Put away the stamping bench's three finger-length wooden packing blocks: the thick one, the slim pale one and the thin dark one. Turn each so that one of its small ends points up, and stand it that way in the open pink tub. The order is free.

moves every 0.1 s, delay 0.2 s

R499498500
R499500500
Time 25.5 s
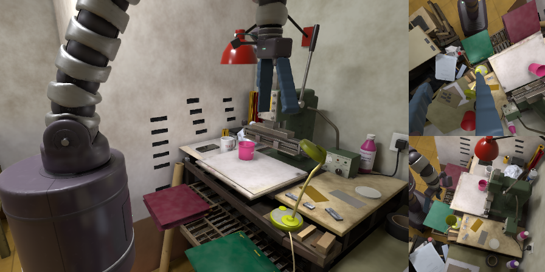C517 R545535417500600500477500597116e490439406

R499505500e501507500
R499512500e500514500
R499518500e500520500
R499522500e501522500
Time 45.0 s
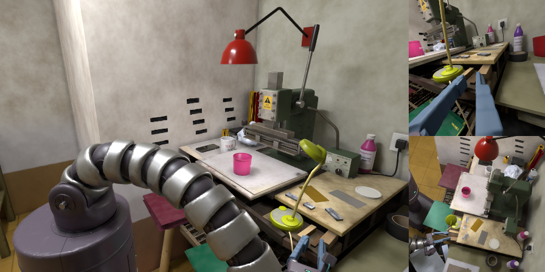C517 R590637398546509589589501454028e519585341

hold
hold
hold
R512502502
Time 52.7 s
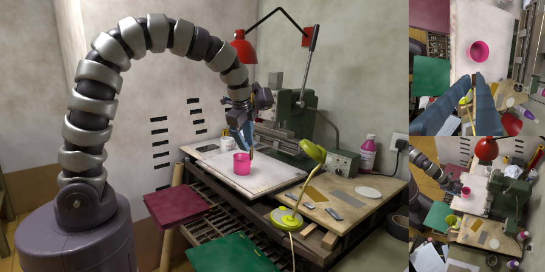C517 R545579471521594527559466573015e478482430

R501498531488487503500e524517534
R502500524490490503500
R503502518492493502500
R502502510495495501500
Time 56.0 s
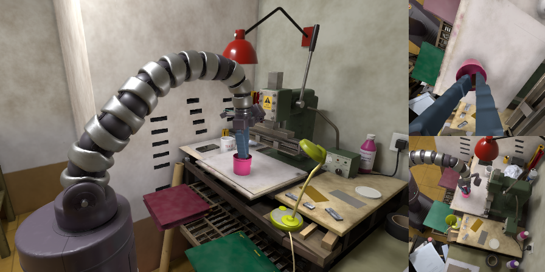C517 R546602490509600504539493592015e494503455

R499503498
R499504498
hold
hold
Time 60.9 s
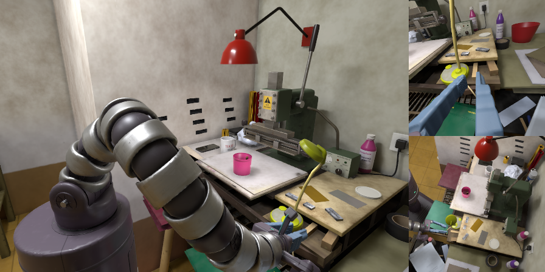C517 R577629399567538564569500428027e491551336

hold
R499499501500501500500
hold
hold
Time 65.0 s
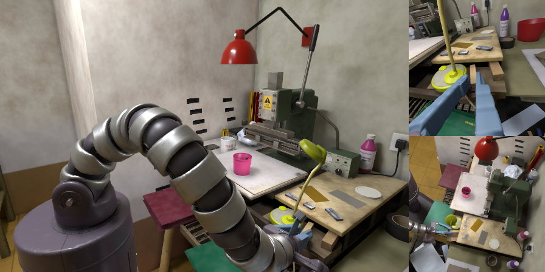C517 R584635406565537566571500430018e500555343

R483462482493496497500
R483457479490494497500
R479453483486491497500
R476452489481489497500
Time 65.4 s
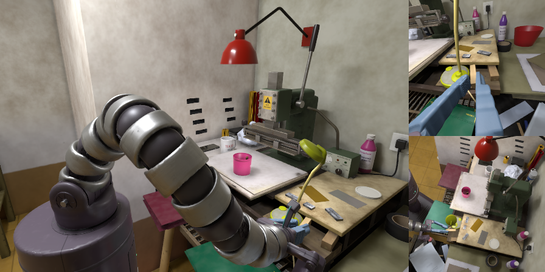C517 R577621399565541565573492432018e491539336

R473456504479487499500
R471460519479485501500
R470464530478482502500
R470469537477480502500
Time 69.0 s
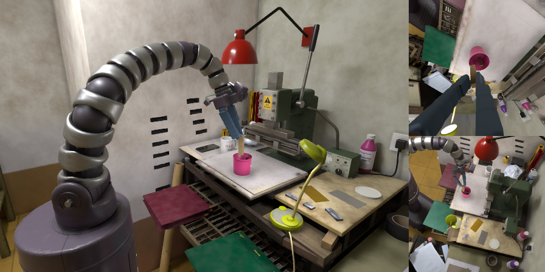C517 R538577485536593488542496591018e464496459

R499500500500501500500e503498502
R499503501500503500500e505501503
R499510501500504500500e505506504
R498518501501504500500e505510507
R499522500500503500500e501509509
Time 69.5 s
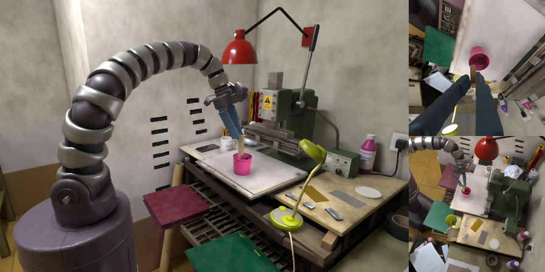C517 R538578486535593487544496590018e466497460

R500525499
R498528499500500500500
R499521498e498508508
R499519500e500507507
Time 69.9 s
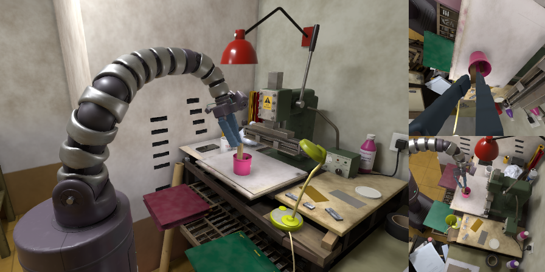C517 R538589487534593485547497588018e466501463

R499515500e500507504
R498512498e500508504
R499505499e499504501
R499503500e502504502
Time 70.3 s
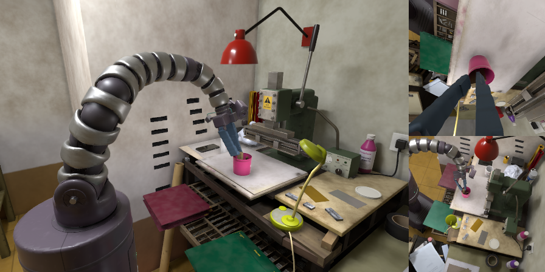C517 R538598486534593486547496588018e466504465

R500501499e503502502
Re502500501
hold
hold
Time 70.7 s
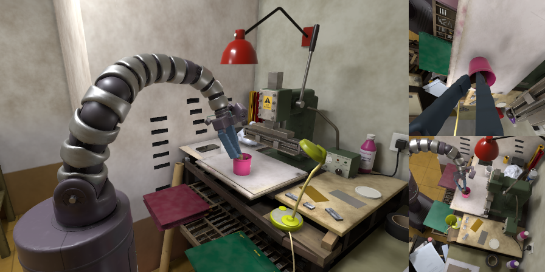C517 R538600487534593485547496588018e466505466

hold
R500499499500501500510
R500498499500501500504
hold
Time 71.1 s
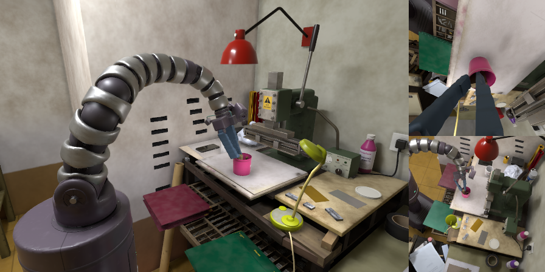C517 R538600487534593485547496588018e466505466

hold
hold
hold
R499498499
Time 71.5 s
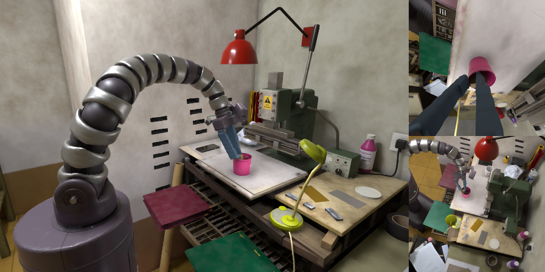C517 R538600487534593485548496588022e467505466

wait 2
R499497499
R499494499
R500488500
R500482500
R499475498
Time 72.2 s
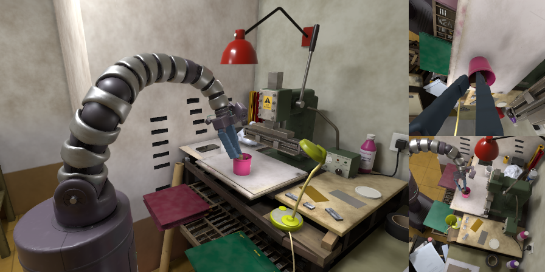C517 R538598487534593485548496588022e466504465

R497470495501500501500
R494468489503502504500
R492469481505505507513
R492476468509508509500
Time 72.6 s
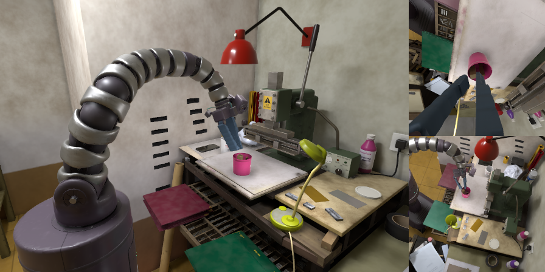C517 R537587486533593487548495588022e465496462

R492482456513511511500
R495490449516515511500
R502496447518517510500
R508501446519519507500
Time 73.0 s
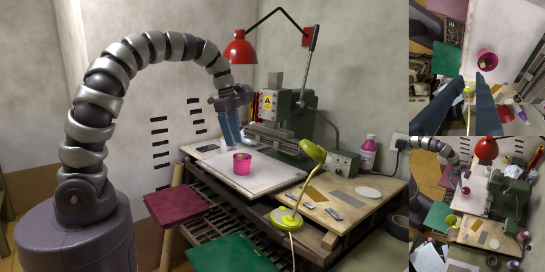C517 R535578471519598500560488579035e469482445

R513505447520520505500
R516510448521522503500
R520513450521524501500
R524515453522525500500
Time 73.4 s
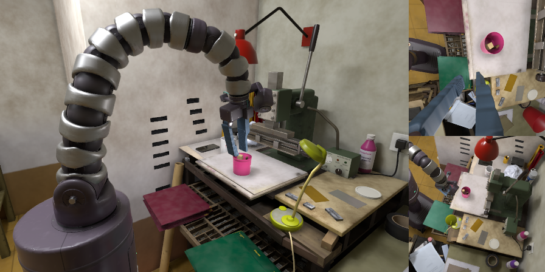C517 R539580448514595527581474552035e477477413

R526517455523524499500e512524417
R528521456525524498500e511535418
R531522457525525498500e510544421
R532526458525524499500e510553426
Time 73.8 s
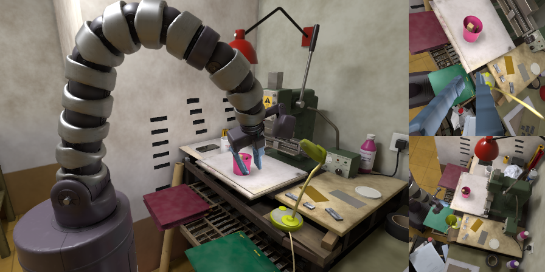C517 R549587427528580553593463508035e483488375

R533526460525523499500e510561431
R534527461524520499500e508568436
R534528463524518499500e506575444
R535530464522516499500
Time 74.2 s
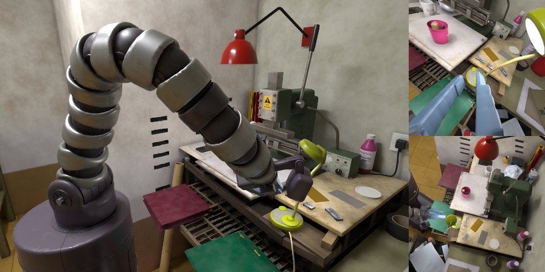C517 R563599409550556567587468462035e487514344

R535531467521514500500
R533532471518512500500
R530531477515510501500
R527527483511508501500
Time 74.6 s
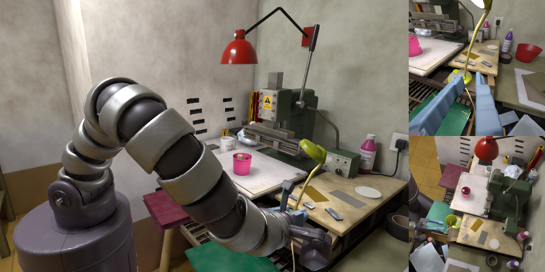C517 R578613394564532570576485437035e493543332

R523523490508506501500
R518518496506504501500
R514512499504503501500
R507508502
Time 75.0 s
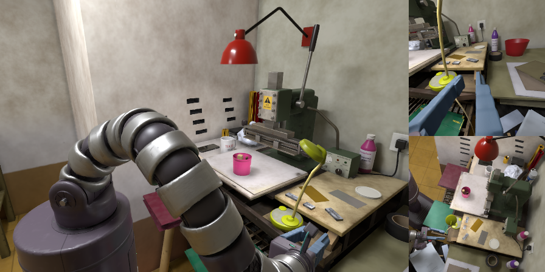C517 R589625386569522568571497429035e502559335

R504502502
R501500501500501500500
R500500502500501500500
hold
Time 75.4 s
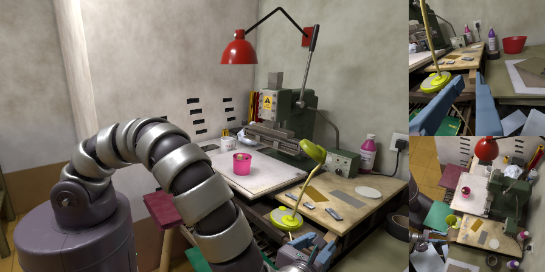C517 R592628386570521568570500428035e504562337

hold
hold
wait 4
R499498502
hold
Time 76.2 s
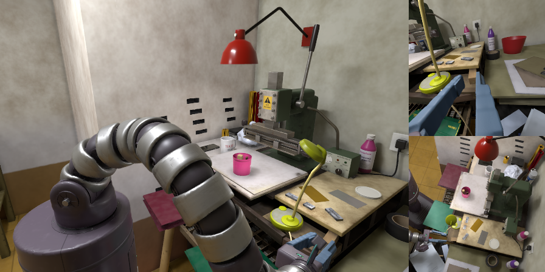C517 R592629387571521567569500428035e504563337

hold
hold
R501500502
R503502504
R505506507500499500500
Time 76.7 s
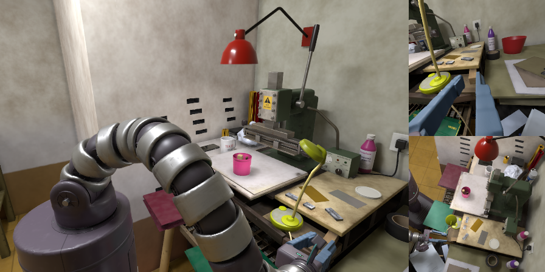C517 R592629387571521567569500428035e505563338

R507509509500498500500
R509510511
R509508511
R508505509500500500500
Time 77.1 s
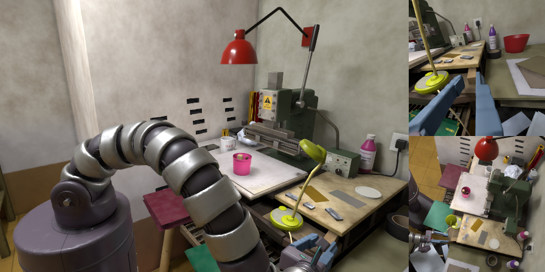C517 R596633391569521569571500429035e510567342

R506503508
R504502507
R502500504500501500500
R501499503
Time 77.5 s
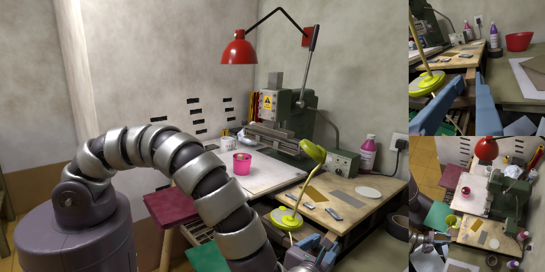C517 R599635394569521570571500430035e513570346

hold
hold
R498498500500500500490
hold
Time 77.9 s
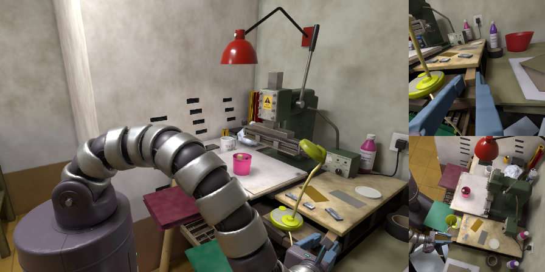C517 R600636395569521569571500429035e513570347

hold
R499498501500500500493
hold
hold
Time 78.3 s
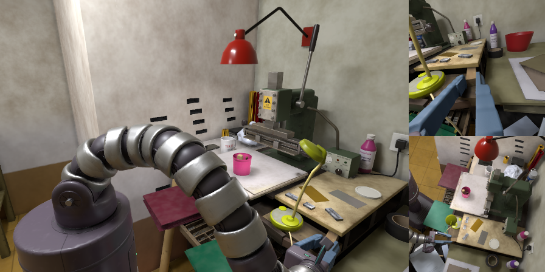C517 R600636395569521569571500429029e513570347

R497498498
R495498496
R491496492
R488492489
R485485486499499499500
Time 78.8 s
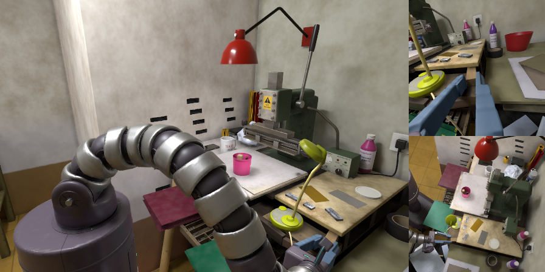C517 R598636393569521569571501429028e512569345

R483478487497498498500
R479469490492495495500e484466476
R473464494485491492500e481455476
R465461502477485488500
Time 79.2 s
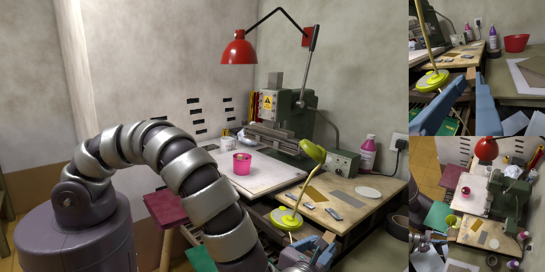C517 R592629388569522569571496430028e504560336

R458462512472480484500
R456462522470476481500
R458466530470473480500
R461469537470471479500
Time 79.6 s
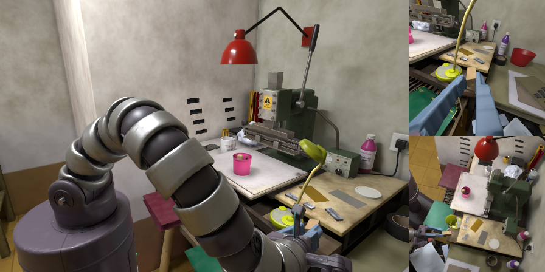C517 R577613391559535573580460455028e492535332

R463470543472469478500
R467471546473467477500
R470473549475466477500
R473474552476465478500
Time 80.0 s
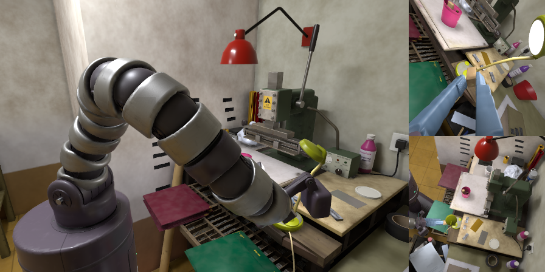C517 R561599407541553574568428514028e488511345

R477474552477465478500e501457561
R479476553479465479500e499461565
R480476553480464480500
R480477555481463481500
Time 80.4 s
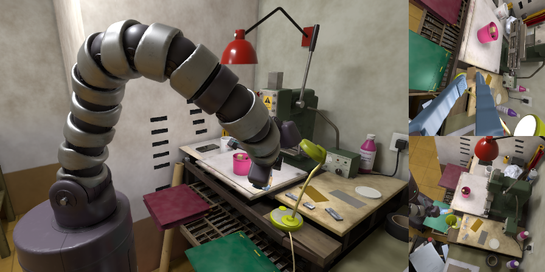C517 R551588430523571566521430568028e489491372

R482478554482464482500
R484479554482464484500
R484483554483465486500
R487486552484467488500
